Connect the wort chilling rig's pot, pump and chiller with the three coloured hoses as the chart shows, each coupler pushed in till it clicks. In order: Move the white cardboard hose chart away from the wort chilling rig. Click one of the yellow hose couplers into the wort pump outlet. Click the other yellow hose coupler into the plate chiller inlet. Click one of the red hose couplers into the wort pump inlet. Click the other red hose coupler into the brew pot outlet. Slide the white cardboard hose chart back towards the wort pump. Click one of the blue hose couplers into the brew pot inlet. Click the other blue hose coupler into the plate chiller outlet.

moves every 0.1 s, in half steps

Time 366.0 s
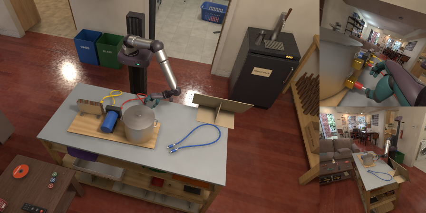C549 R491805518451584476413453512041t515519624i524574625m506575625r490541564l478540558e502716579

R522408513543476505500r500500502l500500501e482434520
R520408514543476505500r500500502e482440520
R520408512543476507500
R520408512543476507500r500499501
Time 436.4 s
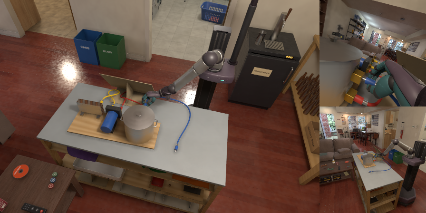C549 R484799514451583471413453513014t516530624i524559625m506559626r490543556l478542551e588702529

R501498485
R500498483
R501498480
R501498480501498502500
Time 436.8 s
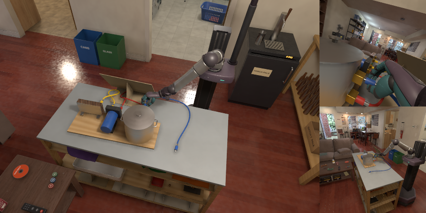C549 R483799512451583472413453513014t515530624i524559625m506559626r490543556l478542551e589703528

R504500483503500514500
R506500483504498526500
R508502482506498536500m499484492
R508502482506498538500
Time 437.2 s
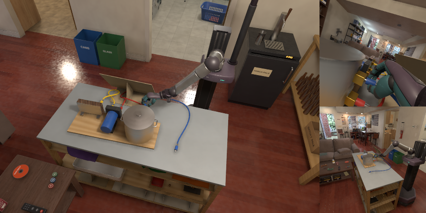C549 R484799511442577474418443512014t513531624i524559625m506560626r490543556l478542551e592709523

R508502482507498540500e538582455
R508504482508498542500
R508504482508498542500
R507504480508498542500
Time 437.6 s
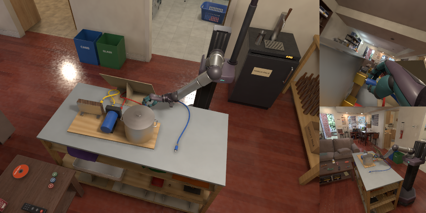C549 R484799511426564478433426509014t512531624i524559625m506560626r490543556l478542551e598722516

R505504481508496542500t506530488
R505504481507496540500
R504502483505496528500
R502500484502498516500t508530487
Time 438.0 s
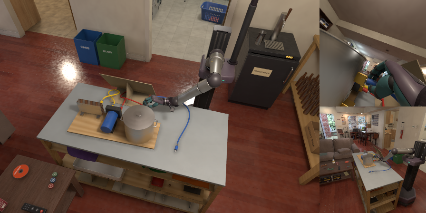C549 R484800510414548480450413505014t511531624i524559625m506560626r490543556l478542551e599735513

R501498491
R501498497
R501498504
R503498507
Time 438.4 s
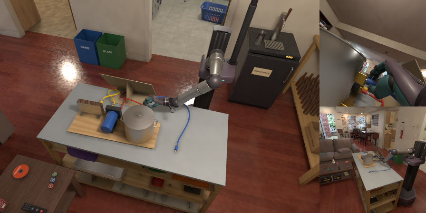C549 R484800511413546480453412505014t513531624i524559625m506560626r490543556l478542551e599736513

hold
R502496506t507530488i497487495m499483491
hold
hold
